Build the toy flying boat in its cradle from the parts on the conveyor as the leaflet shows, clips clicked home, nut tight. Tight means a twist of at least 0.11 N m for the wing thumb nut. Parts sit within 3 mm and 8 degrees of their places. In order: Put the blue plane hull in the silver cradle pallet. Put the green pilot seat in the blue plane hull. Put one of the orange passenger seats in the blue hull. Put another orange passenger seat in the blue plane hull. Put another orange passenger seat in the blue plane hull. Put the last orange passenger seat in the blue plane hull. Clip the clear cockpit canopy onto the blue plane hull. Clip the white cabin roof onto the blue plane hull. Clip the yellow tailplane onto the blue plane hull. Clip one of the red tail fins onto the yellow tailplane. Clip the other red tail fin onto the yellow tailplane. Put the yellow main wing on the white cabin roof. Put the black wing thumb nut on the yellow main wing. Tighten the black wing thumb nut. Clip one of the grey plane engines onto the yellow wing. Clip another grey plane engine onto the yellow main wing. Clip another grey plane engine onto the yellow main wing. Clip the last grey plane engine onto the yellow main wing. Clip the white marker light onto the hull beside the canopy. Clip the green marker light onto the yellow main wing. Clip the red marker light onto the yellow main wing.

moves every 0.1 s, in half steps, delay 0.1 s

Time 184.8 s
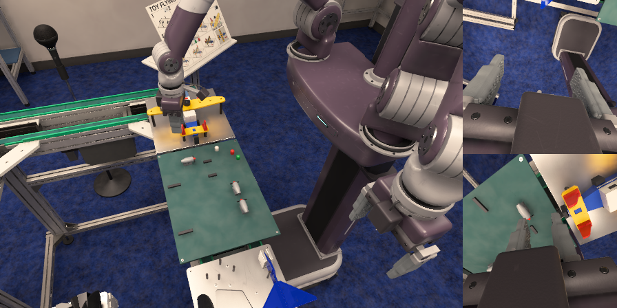C549 R461656413501600500501500600032e502545432 L560614305500600501469500595094e582513353

R521516463500464500500
R519534467498468499500
R516556474498472499500
R511572485498484499500
R505574498
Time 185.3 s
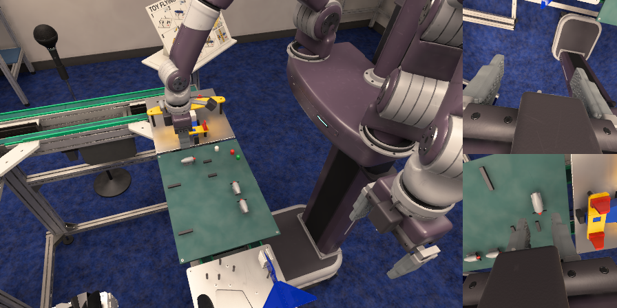C549 R466664404501600500471500596032e502551425 L560614305500600501469499595094e582513353

R503560503
R503542503
R501520503
R501506503
hold
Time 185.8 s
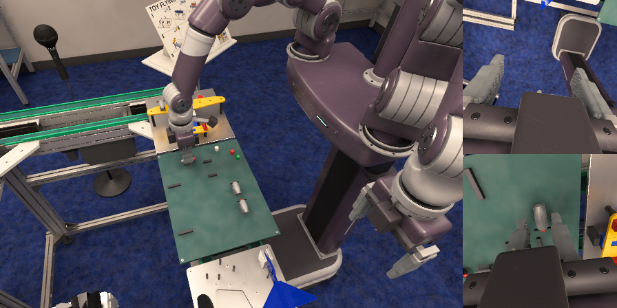C549 R466678403501600500469501595032e498562422 L560614305500600501469499595094e582513353

hold
R499514502
R499528502501500503500
R501532503e489522491 Le500502500
R501524503
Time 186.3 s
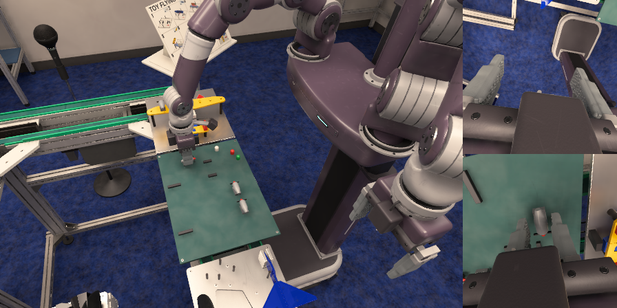C549 R466681403501600500469500595032e497564422 L560614305500600501469499595094e582513353

R503514503
R501506503
hold
R502500501
R502498501500500500480
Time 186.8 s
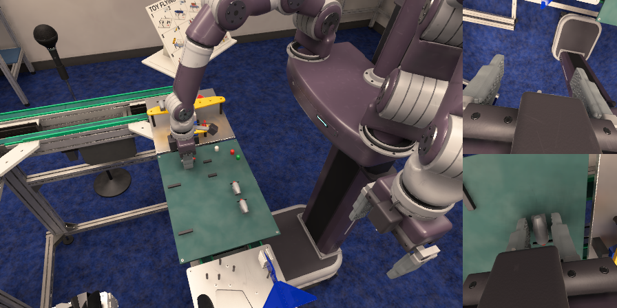C549 R466685403500600500469500595032e496567421 L560614305500600501469499595094e582513353

hold
R501498503
hold
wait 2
R500472504500498500500
R499444508500494500500
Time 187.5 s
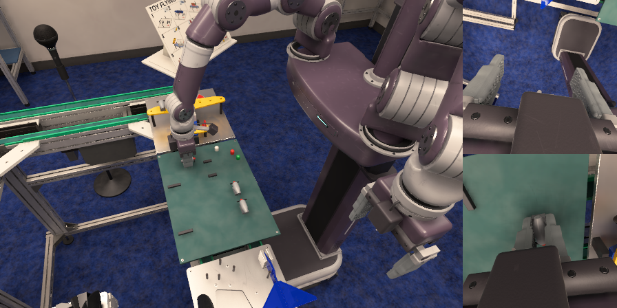C549 R466685403500600500469500595018e496567421 L560614305500600501469499595094e582513353

R496422520500484500500
R493418532500472500500
R490434542501466498500
R489456545501462498500
R486472546501462498500
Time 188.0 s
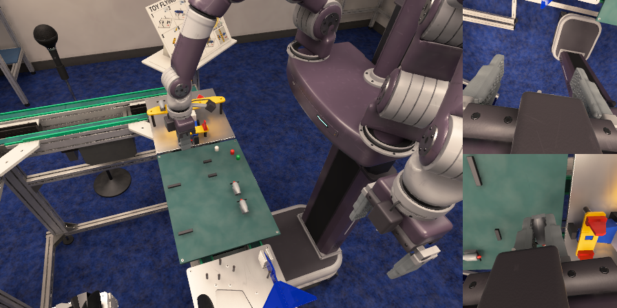C549 R465668409500600500452500588018e499553427 L560614305500600501469499595094e582513353

R486482546500462500500
R487490545500462500500
R489496545500460500500
R489498545502462501500
R489498545502462501500
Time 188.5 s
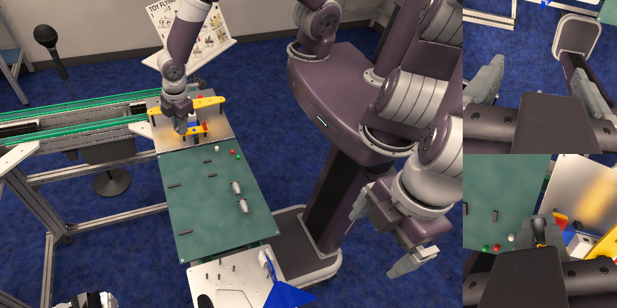C549 R460664422500600500422500563018e497549436 L560614305500600501469499595094e582513353

R487498545500462500500
R487498545500462500500
R487498545500462500500
R489498545500462500500
R490498543500462500500
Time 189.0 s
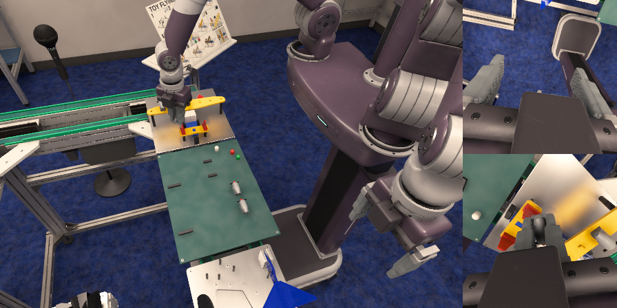C549 R457664432500600500407500536018e495549442 L560614305500600501469499595094e582513353

R490500543501462503500
R487500545501462503500
R487498545500460500500
R487498545500460500500
R490500543500462500500
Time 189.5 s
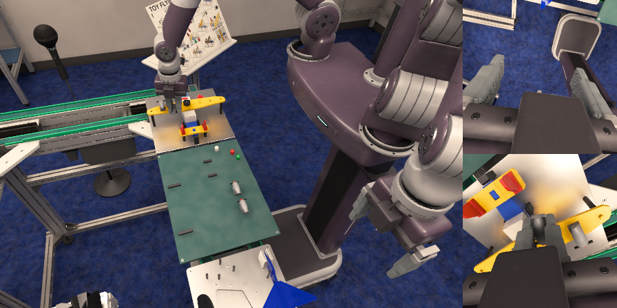C549 R454664443500600500400500501018e494550449 L560614305500600501469499595094e582513353

R489500539500466500500
R491500535502470501500
R492502527502478501500
R496502518500486500500
R499500508500492500500
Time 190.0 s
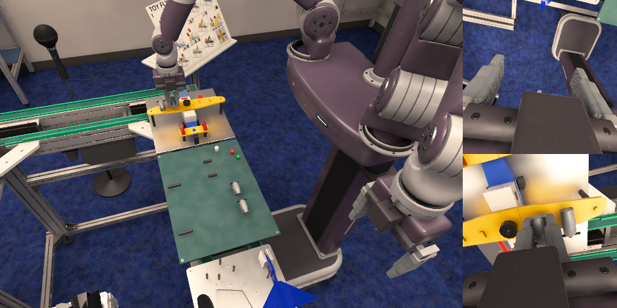C549 R451665453500600500404500472018e492551455 L560614305500600501469499595094e582513353

hold
hold
hold
R504500502499500502507
R502504501
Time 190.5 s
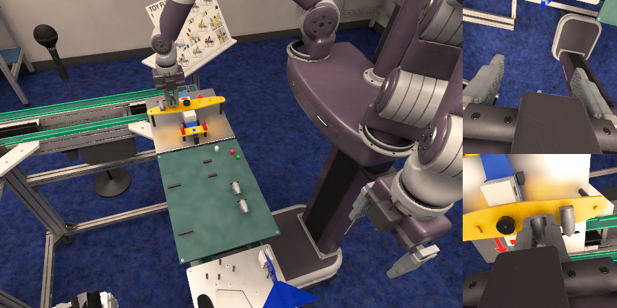C549 R450665454500600500405500469018e492551455 L560614305500600501469500595094e582513353

R502504501
R502504501
R502504501
R502504501
R502504501
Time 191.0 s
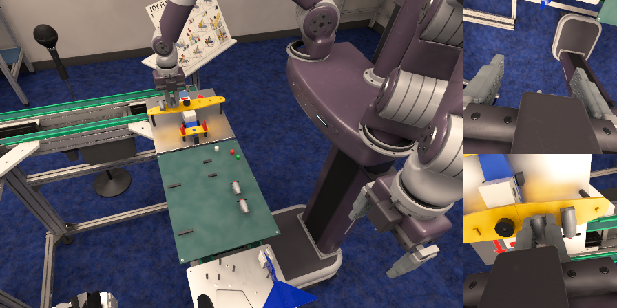C549 R450666454500600500405500469018e491552455 L560614305500600501469500595094e582513353

R502504501
R502506501
R502508501
hold
hold
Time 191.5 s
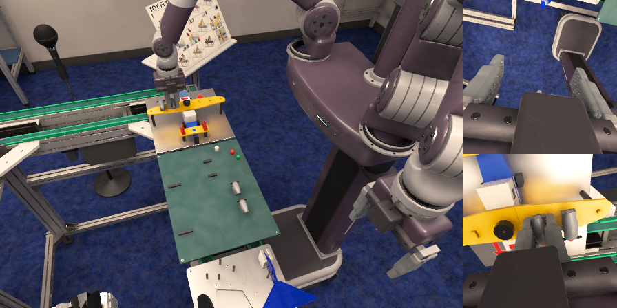C549 R450667454499600500405499469018e491553455 L560614305500600501469499595094e582513353

R502504501
R502502501
hold
R502500501
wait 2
R502500501499500502509
hold
R502498501500500500509
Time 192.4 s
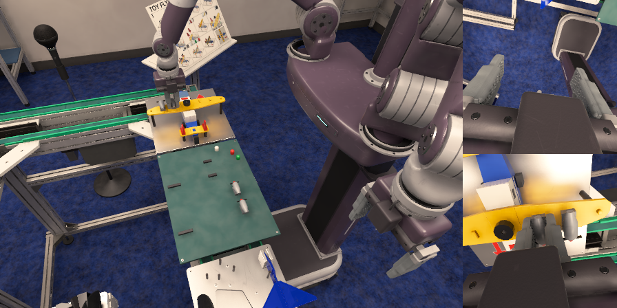C549 R450667454499600500405499469018e491553455 L560614305500600501469500595094e582513353

R502496501
hold
R502496501500500500509
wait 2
R502498501
R502500501500500500514
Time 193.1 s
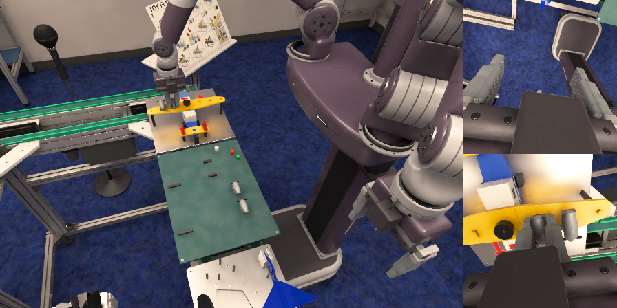C549 R450667454499600500405499469018e491553455 L560614305500600501469500595094e582513353

R502500501500500500510
hold
R502500501
R502496501
R502476501
R504450500
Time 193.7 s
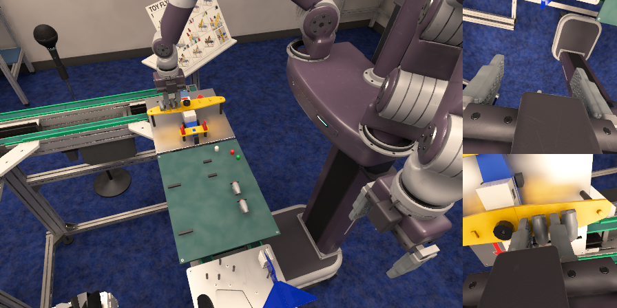C549 R450668454499600500405500469028e491553455 L560614305500600501469500595094e582513353

R512430488
R523424473
R540446448
R555472426500500500504
R564492414
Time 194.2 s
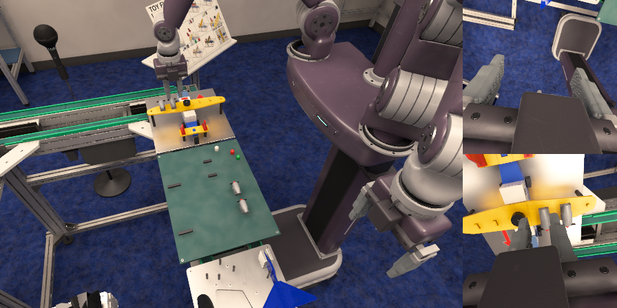C549 R455653448499600500405499469028e499541452 L560614305500600500469500595094e582513353

R566498413
R566500413
R566498415
R566498415496502498500
R566500413
